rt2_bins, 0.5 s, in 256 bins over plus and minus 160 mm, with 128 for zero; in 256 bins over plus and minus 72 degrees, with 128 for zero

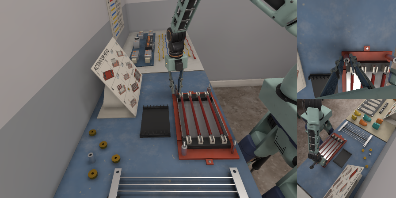R 376 -352 50, -1 1 -100, -97 -25 1, 23. Base. Camera 451 459 564, 8 -82 -57, -100 -4 -8

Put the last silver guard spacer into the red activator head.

0 128 128 139 128 128 128 203 128 128 128
